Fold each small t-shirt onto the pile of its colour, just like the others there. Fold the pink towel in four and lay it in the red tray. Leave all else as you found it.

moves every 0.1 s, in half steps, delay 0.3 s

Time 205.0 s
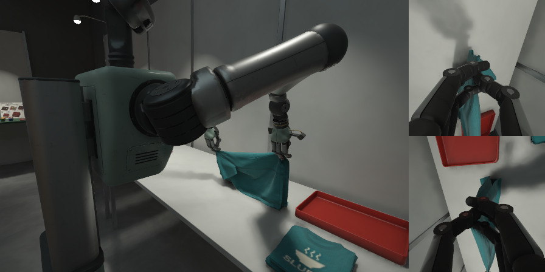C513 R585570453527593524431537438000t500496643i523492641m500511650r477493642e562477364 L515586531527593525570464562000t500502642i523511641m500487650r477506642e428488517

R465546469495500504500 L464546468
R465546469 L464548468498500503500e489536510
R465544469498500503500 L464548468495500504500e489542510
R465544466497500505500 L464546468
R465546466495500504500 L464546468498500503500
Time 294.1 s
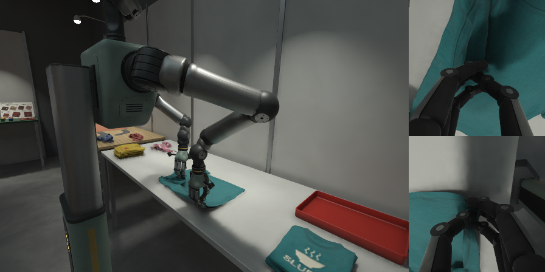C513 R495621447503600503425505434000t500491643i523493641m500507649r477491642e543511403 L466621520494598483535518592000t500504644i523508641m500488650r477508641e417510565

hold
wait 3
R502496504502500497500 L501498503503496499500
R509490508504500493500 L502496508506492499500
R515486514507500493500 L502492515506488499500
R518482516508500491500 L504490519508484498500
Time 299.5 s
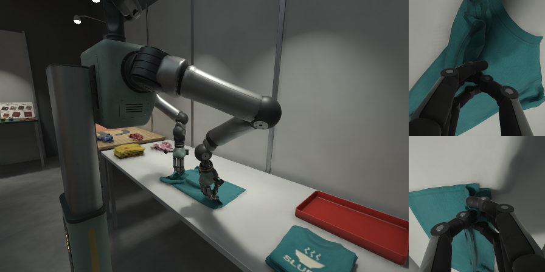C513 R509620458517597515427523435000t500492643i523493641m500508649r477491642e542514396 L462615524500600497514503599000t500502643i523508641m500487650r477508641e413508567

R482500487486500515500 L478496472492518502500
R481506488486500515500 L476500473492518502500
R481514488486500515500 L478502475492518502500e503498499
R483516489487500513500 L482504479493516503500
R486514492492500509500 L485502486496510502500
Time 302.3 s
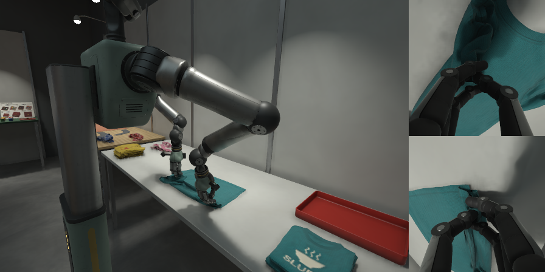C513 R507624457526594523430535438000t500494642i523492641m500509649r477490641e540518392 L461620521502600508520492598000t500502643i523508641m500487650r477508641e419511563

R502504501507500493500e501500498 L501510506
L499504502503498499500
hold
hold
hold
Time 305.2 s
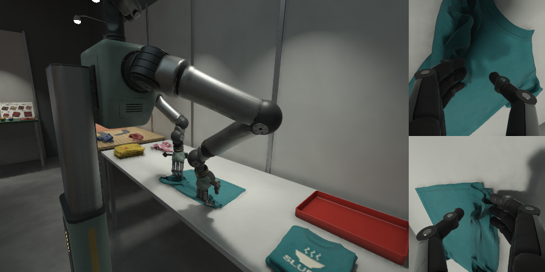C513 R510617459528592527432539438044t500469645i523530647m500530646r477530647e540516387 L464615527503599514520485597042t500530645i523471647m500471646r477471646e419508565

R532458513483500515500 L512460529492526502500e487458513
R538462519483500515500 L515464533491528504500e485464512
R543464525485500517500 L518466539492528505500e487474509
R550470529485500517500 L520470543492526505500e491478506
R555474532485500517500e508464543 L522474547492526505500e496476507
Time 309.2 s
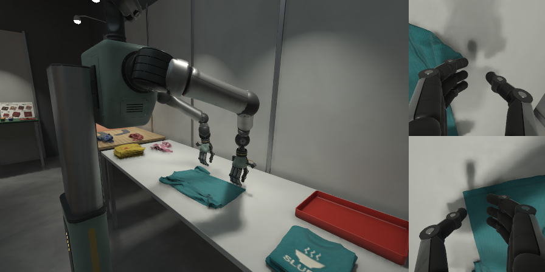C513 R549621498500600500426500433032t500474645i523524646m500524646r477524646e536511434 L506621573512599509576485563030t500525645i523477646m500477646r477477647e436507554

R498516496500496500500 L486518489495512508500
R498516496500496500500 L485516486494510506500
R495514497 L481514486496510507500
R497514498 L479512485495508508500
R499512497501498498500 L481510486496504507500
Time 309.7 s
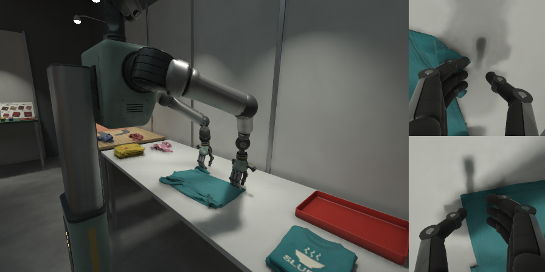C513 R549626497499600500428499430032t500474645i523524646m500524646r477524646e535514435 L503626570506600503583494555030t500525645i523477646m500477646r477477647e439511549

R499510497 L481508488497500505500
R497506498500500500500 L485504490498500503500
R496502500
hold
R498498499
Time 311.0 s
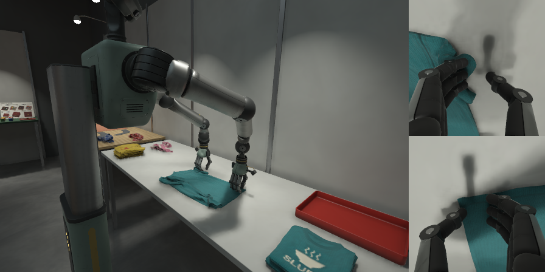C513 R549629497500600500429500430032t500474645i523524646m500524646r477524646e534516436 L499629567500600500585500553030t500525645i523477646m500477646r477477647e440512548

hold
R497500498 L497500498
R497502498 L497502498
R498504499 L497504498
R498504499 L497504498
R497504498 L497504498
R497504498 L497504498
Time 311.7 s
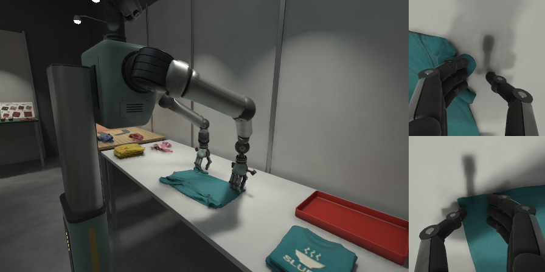C513 R549629497500600500429500430032t500474645i523524646m500524646r477524646e534516436 L499629567500600500585500553030t500525645i523477646m500477646r477477647e440513548

R498504499 L497504498m500500501
R498506499r500501500 Li500500501
Ri500501501
R498504499 L497506498
Rt500503499i500499500m500499500r500498500 Lr500499500
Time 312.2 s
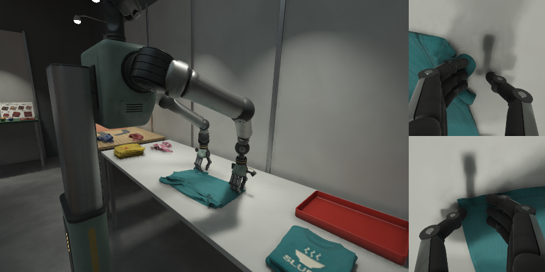C513 R549630497500600500429500430032t500474644i523524646m500524646r477523646e533517437 L499630567500600500585500553030t500525645i523477646m500477646r477477647e441513547

Rt500506499i500498500m500497500r500497500
hold
Ri500498500r500497500
hold
Rt500500501
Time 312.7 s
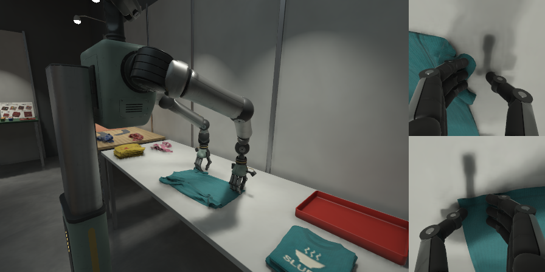C513 R549630497499600500429500430026t500478644i523522646m500522646r477521646e533517437 L499630567500600500585500553030t500525645i523477647m500477647r477477646e441514546

Lt500499500m500500501
Rt500505499i500496500m500496500r500497500 Lt500496500i500504500m500504500r500503500
Rt500513495i500492498m500492498r500492498 L498504499t500495500i500505500m500505500r500504500
Rt500520491i500488497m500488496r500488496 Lt500495500i500505500m500505500r500504500
Rt500517493i500490498m500490497r500489497 Lt500495500i500505500m500505500r500504500
Rt500512495i500493499m500492498r500492498 Lt500495500i500504500m500504500r500504500
Ri500495499m500492499r500494499 Lt500495500i500504500m500504500r500504500
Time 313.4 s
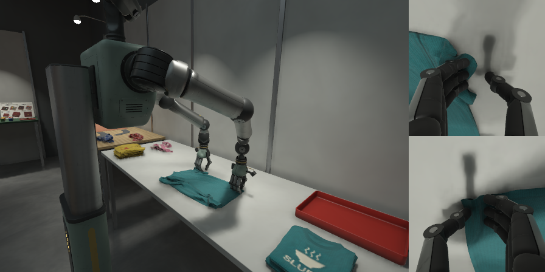C513 R548631497499600500429500430007t500490640i523514644m500514644r477513644e533517437 L499630567500600500585500553021t500521645i523482646m500481646r477481646e441514546

R499502497t500508497i500495499 Lt500495500i500504501m500504501r500504501
Rm500491498r500496499 Lt500495500r500504501
R499504497t500509496m500490497r500496499 Lt500495500i500504501m500504501r500505500
Rt500510496i500497499r500496499 Lt500495500i500505500m500505500r500506500
Rm500489497 Lt500495500i500505500m500505500r500506500
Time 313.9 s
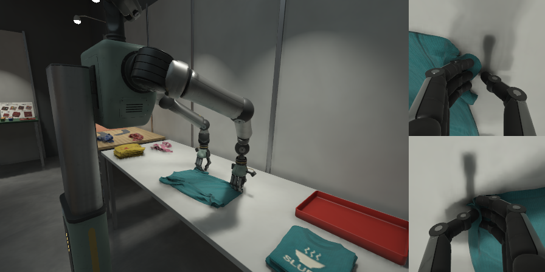C513 R549631497500600500429500430000t500495639i523507643m500513645r477506643e533517437 L499630567500600500585500553010t500514645i523487646m500487646r477486647e441513546

Ri500497500 Lt500495500i500505500m500505500r500505500
Rt500510495i500497500m500488497r500496499 Lt500495500i500504501m500504501r500506500
Lt500494499i500504500m500499500r500506499
R498504496t500511495i500497499r500496499 Lt500498499i500505500r500505500
Ri500497499m500487496r500496499 Lt500492496i500503498m500505498r500503498
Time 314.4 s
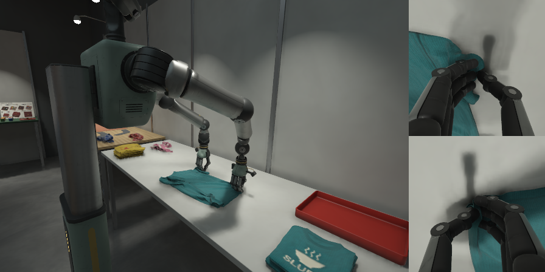C513 R549631497500600500429500430000t500496640i523505643m500513645r477504643e533517437 L499630567500600500585500553000t500509646i523494646m500492647r477494647e441513546

Ri500497499 Lt500484492i500506497m500510497r500506497
Rt500512494i500497499r500496499 Lt500477487i500509495m500515495r500509495
R498504496i500497499m500486496 Lt500477487r500508496
Rr500496498 L495504497m500515494
Ri500497499 Lt500484490
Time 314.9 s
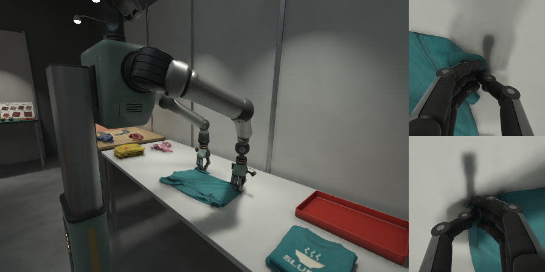C513 R549630497500600500429500430000t500496640i523503643m500513646r477502643e533517437 L499630567500600500585500553000t500503644i523502644m500491647r477503644e441513547

Rt500513493 Lm500517493
R498504496
Rm500485495
Rr500497499
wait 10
R498498496 L493496496
R496492495 L492488495499498502500
R496484495 L492476497500496500500
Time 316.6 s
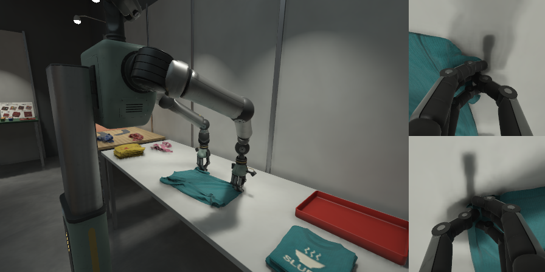C513 R549630497500600500429500430000t500496641i523501642m500513646r477500642e533517437 L500630567501600500585499553000t500500642i523507641m500489648r477508641e441513547

R494474494i500498499m500484494r500498499 L493466496500496500500
R493470493t500512494i500498500m500483494 L492462497500496500500
R493472493500502500500 L492462495500496500500
R496474495r500497499 L493462496500494500500
R496476495498502499500t500512493m500482493 L493466496t500499500i500493504m500511497r500492504
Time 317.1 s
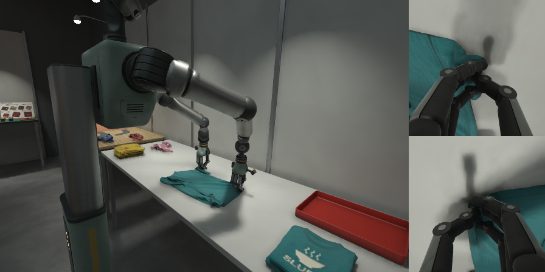C513 R548627497500600500429500430000t500498640i523500642m500514648r477499642e535514434 L499624566500600500584500555000t500499642i523507641m500488648r477508641e438508552

R495480497i500498499m500481493 L495472497499496502500
R495484497r500497499 L495480497t500501500i500493503m500510497r500492503
R497490498 L497488498t500502500i500495502m500508497r500494502
Rt500512493i500499500 Lt500500499i500497501m500508497r500497501
Lt500497498i500499500m500508497r500499500
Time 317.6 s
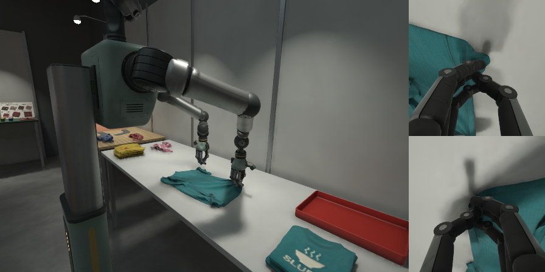C513 R547620496500600500428500431000t500499640i523498642m500515648r477498642e537511432 L498616565500600499581501558000t500502644i523501645m500489649r477501645e435503556

Lt500499499i500499500m500506497
Rt500512493m500480492 Lt500500499m500505498r500499501
Lr500499501
hold
L500500500t500501500i500498500m500503498r500498500
L503502502501502498500t500508501i500491501m500496499r500491500
L506508506t500516501i500485501m500488499r500486500
L506512509500504500500t500518501i500483501m500487499r500486500
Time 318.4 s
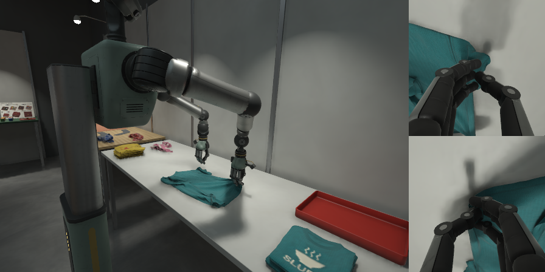C513 R547620496500600500428500431000t500499640i523497642m500515648r477497642e537511432 L497615566499600499581501558000t500505643i523498646m500491648r477497646e436503556

L506514509500504500500t500513501r500488501
L506516506503504499500i500493500
L502518504503504499500t500502500
L499520502501504498500r500498500
L499520502500504500500
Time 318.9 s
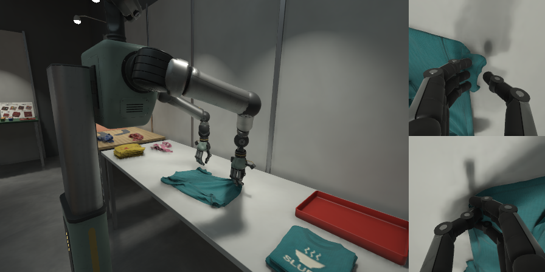C513 R547620496500600500428500431000t500499640i523497642m500515648r477497642e537511432 L500618568500600500583500556026t500522645i523480647m500479646r477481647e439506552

L498522499500504500500
L497522498
L496520500
L497518498
L497514498
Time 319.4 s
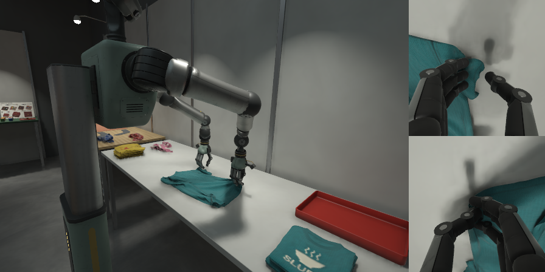C513 R547620496500600500428500431000t500499640i523497642m500515648r477497642e537511432 L500625569500600500585500553028t500523645i523478646m500478646r477478647e441511548

L497508498
hold
L495498497
hold
hold
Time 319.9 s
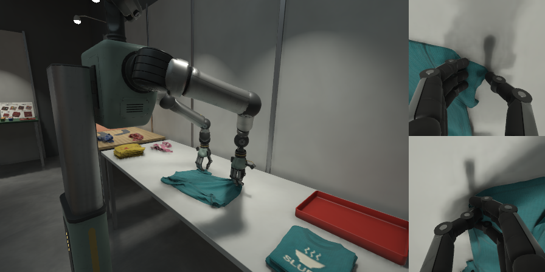C513 R547620496500600500428500431000t500499640i523497642m500515648r477497642e537511432 L501629569500600500585500553028t500523645i523478646m500478646r477478647e442514545

hold
L497498498
L497502498
L497504498
L497504498
L496502500
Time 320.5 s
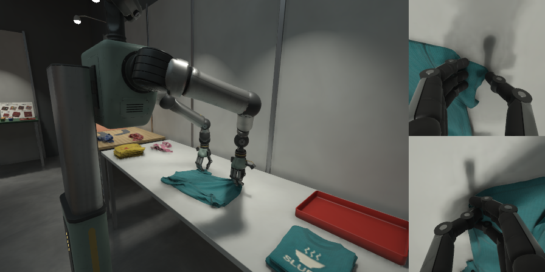C513 R547620496500600500428500431000t500499640i523497642m500515648r477497642e537511432 L501629569500600500585500553028t500523645i523478646m500478646r477478647e442514545

L494502499
Lr500499500
L496504500
Lm500500501
hold
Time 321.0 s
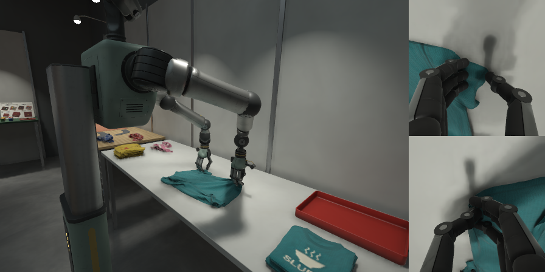C513 R547620495500600500428500431000t500499640i523497642m500515648r477497642e537511432 L501630569500600500585500553027t500523645i523478646m500478646r477479646e443515544

Li500499501
Lr500499501
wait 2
Lt500497500i500503500m500503500r500502500
L495502497t500495500i500505500m500505500r500505500
Li500505500m500505500
Lt500495500i500505500m500505500r500504500
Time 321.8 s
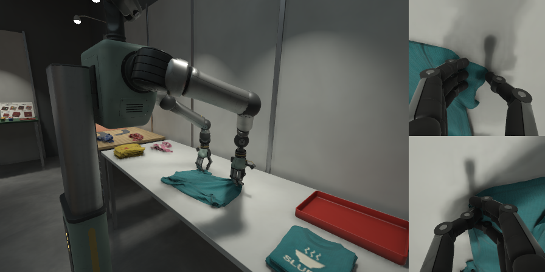C513 R547620495500600500428500431000t500499640i523497642m500515649r477497642e537511432 L501630569500600500585500553025t500522645i523479647m500479646r477479646e443515543

L496504500t500495500i500505500m500505500r500504500
Lt500495500i500505500m500504500r500504500
L496502500t500495500i500504500m500504500r500504500
Lt500495500i500504500m500504500r500504500
Lt500495500i500504500m500504500
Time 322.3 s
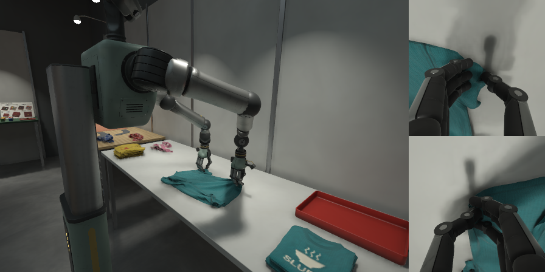C513 R547620495500600500428500431000t500499640i523497642m500515648r477497642e537511432 L501630569500600500585500553012t500516645i523486646m500486646r477485646e443515544

Lt500495500i500504501m500504501r500503501
Lt500495500i500504501m500504501r500503501
Lt500495500i500504500m500504500r500504501
Lt500494500i500505500m500506500r500505500
Lt500493499i500505500m500501499r500505500
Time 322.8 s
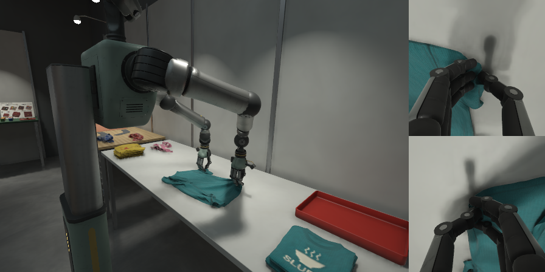C513 R547620495500600500428500431000t500499640i523497642m500515648r477497642e537511432 L501630569500600500585500553002t500510645i523492647m500491647r477490646e443515544

Lt500498499i500505500r500505500
Li500504500r500505500
Lt500492497i500502499m500505499r500502499
Lt500484492i500505496m500509497r500504497
Lt500476487i500509495m500514495r500508495
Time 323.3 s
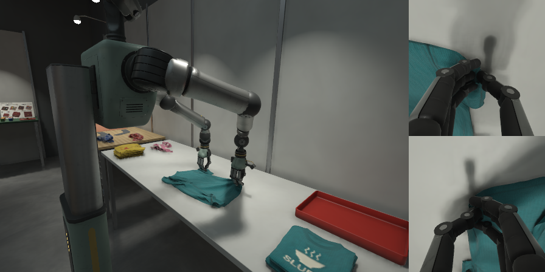C513 R547620495500600500428500431000t500499640i523497642m500515649r477497642e537511432 L501630569500600500585500553001t500509646i523498647m500490647r477497647e443515544

Lt500475485i500508495m500515494r500508495
Lt500477486r500506497
Li500502499
hold
Lt500480488
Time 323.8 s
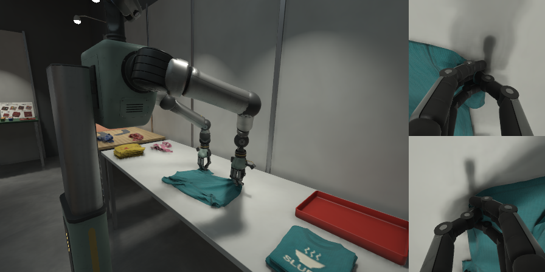C513 R547620495500600500428500431000t500499640i523497642m500515648r477497642e537511432 L501630569500600501585500553000t500504644i523507641m500487647r477505642e443515544

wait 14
R497496498 L492496495
R497494498 L490488494500498500500
R497490498 L489474495500496500500
R493488496 L490462494498494499500
R493486496501502498500 L490458494498494499500m500520492
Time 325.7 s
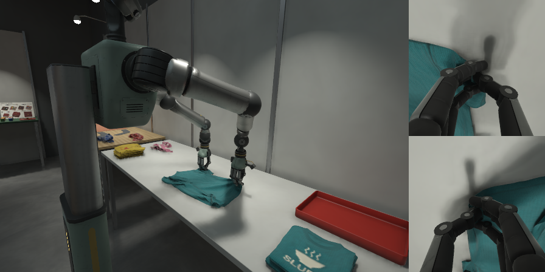C513 R547620495500600500428500431000t500499640i523497642m500515649r477497642e538511431 L500629568500600501585500553000t500501643i523508641m500485648r477506641e442513546

R493488496 L488460493500496500500
R493488496 L490460494500496500500
R496488495 L492462495500494500500
R496488495500502500500 L492462495500494500500
R495488497 L491464492499494502500
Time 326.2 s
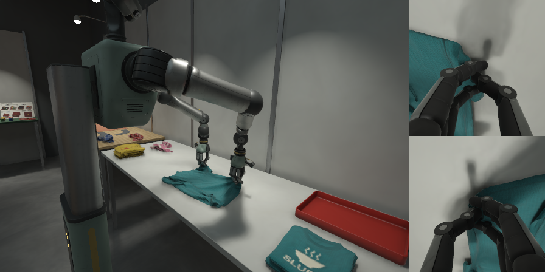C513 R546617495501600500427500431000t500499640i523497642m500515648r477497642e539509429 L498618567500600500582500558000t500499642i523508641m500485649r477506641e436506554

R495490497 L493468493
R495492497 L494476494500498500500
L494488499500498500500
R498496499
hold
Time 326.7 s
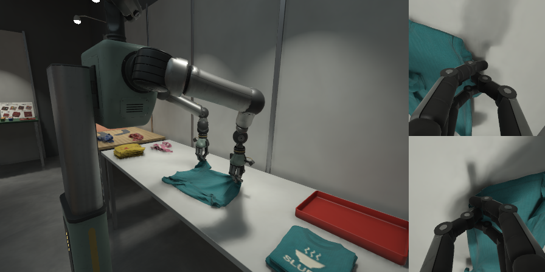C513 R545615494501600500427500432000t500499640i523497642m500515648r477497642e540508428 L497610566500600500579500561000t500499642i523508641m500485649r477506641e433500558

hold
hold
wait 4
R493490496 L493482493
R487482490 L487466487500498500500
R482470484 L480446483500496500500
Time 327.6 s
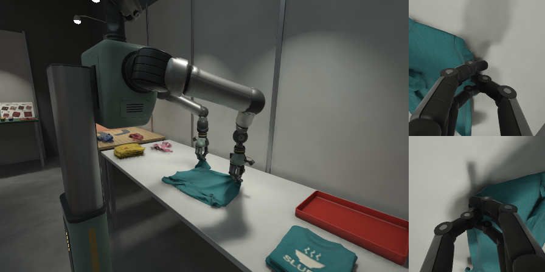C513 R545614494500600500427500432000t500499640i523497642m500515649r477497642e540508428 L497610566500600500579500561000t500499642i523508641m500484649r477506641e433500558

R478462479500502500500 L473434476500496500500
R475456480 L471426475500496500500
R475456480 L471426475500496500500
R477454481e510470485 L471428475500496500500
R475454480499502502500e511458490 L471430475500496500500e481448512
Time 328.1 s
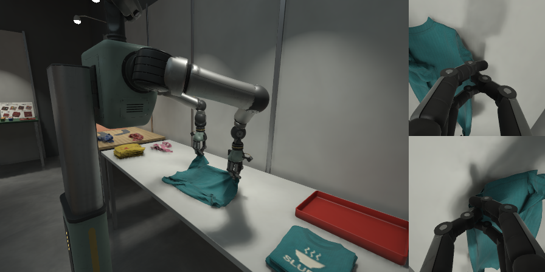C513 R540605490500600500426501433000t500499640i523497642m500515649r477497642e542505422 L491594560500600500577500564000t500499642i523508641m500484649r477506641e425491564

R475452480e511452490 L472428473499496502500e486438508
R476450478e508450491 L470428472499496502500e483436504
R476448478e507444493 L469430474e483438501
R474446477e505446492 L468430473e479436499
R473444479e503446492 L469430471e483438494
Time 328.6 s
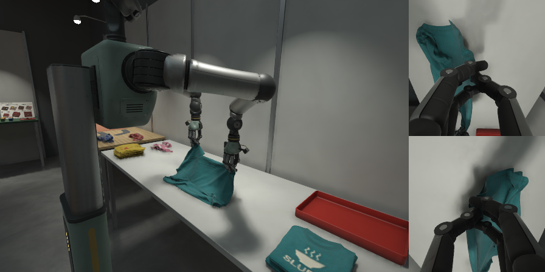C513 R535594485500600500426500433000t500499640i523497642m500515649r477497642e545494418 L485577554500600500575500566000t500499642i523508641m500484649r477506641e418477568

R475444480e501446491 L469432471e480446494
R475442480e499442490 L467432470e478442491
R474440477e497444489 L465432469e476444490
R474436477e493438489 L467432470e476446490
R473436479e491442487 L467432470e475442484
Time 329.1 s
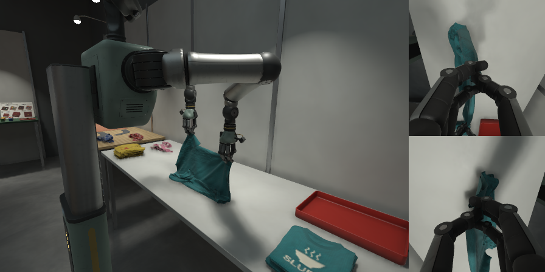C513 R528579480500600501425500433000t500499640i523497642m500515649r477497642e546478414 L477558546501600500575500566000t500499642i523508641m500484649r477506641e411460567

R475436480e491448485 L467432470e473446483
R476436478e487444483 L467432470e472456485
R476434478e487446483 L469430471e471448479
R475434480e487454480 L468430473e470446476
R475432480e482448479 L469430474e471456479
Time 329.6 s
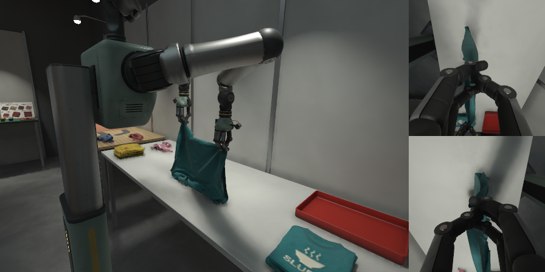C513 R522562474500600501426500433000t500500640i523497642m500515649r477496642e543462408 L468540538501600500575500566000t500499642i523508641m500484649r477506641e402445564

R476432478e479446477 L471430475e469456474
R478432479e477448476 L473430476e466450467
R477430481e473444476 L473428476e467458470
R477430481e471450475 L474426477e469462471
R475430480e475460472 L474426477e466456460
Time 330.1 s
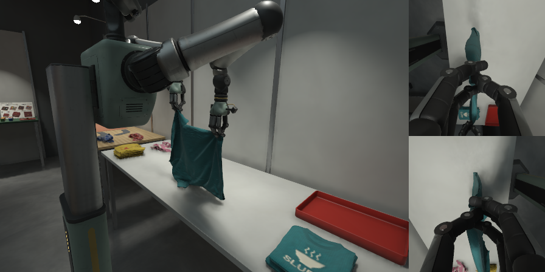C513 R515542468500600501426500433000t500500640i523497642m500515649r477496642e538448401 L460519531501600500575500566000t500499642i523508641m500484649r477507641e391431556

R478428479e473462471 L475428480e466458460
R478426479e464452471 L476426478502498501500
R477426481e462454469 L476426478
R477424481 L478426479
R478424482 L478426482
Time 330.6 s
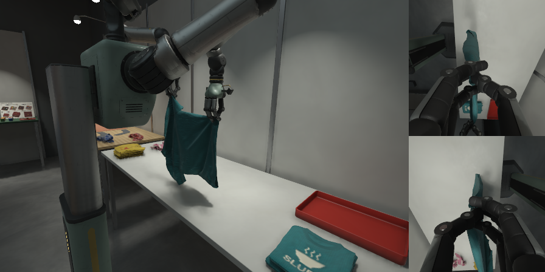C513 R510524464500600500426500433000t500500640i523497642m500515649r477496642e530435392 L454501526501600500575499567000t500499642i523508641m500484649r477507641e381420547

R480426483 L478426482e475468456
R483438485e466468479 L483440485e475466449
R486454489e462466481 L489456488e483474459
R490476494e476480492 L493478493
L497492498
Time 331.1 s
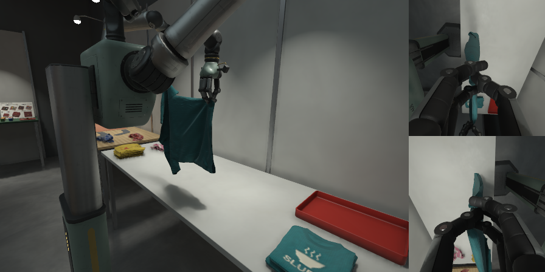C513 R505505459499600500426500433000t500500640i523497642m500515649r477496642e522426384 L449482521501600500574499567000t500499642i523508641m500484649r477507641e373413536

hold
hold
hold
hold
R494498494 L493498496
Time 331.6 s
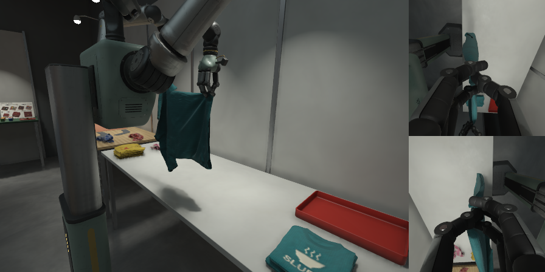C513 R504502459499600500426499433000t500500640i523497642m500515649r477496642e519424383 L449479521500600500574500567000t500499642i523508641m500484649r477507641e373411534

hold
L497500498
hold
hold
hold
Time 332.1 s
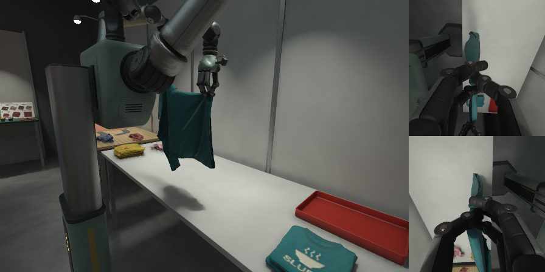C513 R504502458499600500426500433000t500500640i523497642m500515649r477496642e519424383 L448479520500600500574500567000t500499642i523508641m500484649r477507641e372411534

hold
hold
hold
hold
hold
